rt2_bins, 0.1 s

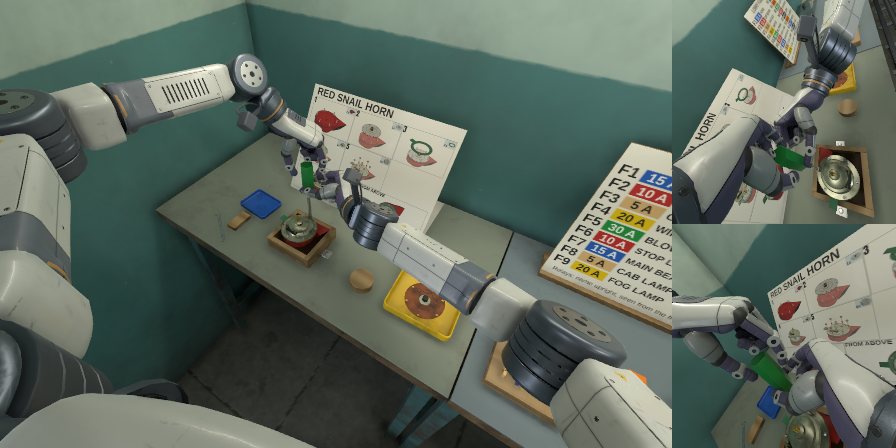R 604 318 164, -3 95 -31, 100 3 0, 10, tips 15 30 124, 15 65 125, 6 44 64, -9 41 58, -21 40 52. L 605 321 205, -1 1 -100, -43 90 1, 24, tips 15 -20 124, 15 -74 125, 7 -44 74, -10 -41 66, -22 -39 59. Base. Head 24 48. Camera 121 33 648, 61 27 -74, 41 -91 0

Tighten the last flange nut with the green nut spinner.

0 128 128 128 128 128 128 255 128 128 128 128 128 128 128 129 127 127 129 127 128 128 128 127 128 128 128 127 157 192 128 128 128 128 128 128 128 128 128 128 128 128 128 128 128 128 128 128 128 128
